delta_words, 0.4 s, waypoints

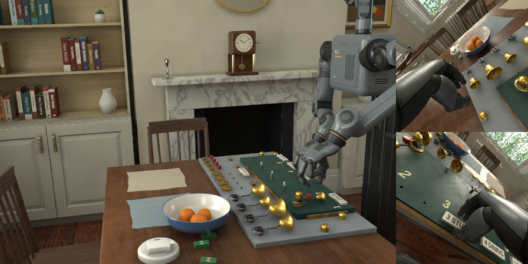R 451 592 1619, 0 100 0, -98 0 -20, 30, tips 17 24 123, 26 71 124, 6 71 125, -13 40 66. L 354 470 1194, 0 100 0, 98 0 18, 29, tips 16 -24 123, 26 -70 124, 6 -70 124, -13 -40 66. Base. Camera 654, -1 24 97, 100 3 0

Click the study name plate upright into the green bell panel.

R down 9 away 1 tipaway 0 close 1t500500500i500500500m500500500r500500500 L right 0 close 1t500500500i500500500m500500500r500500500 B500500500
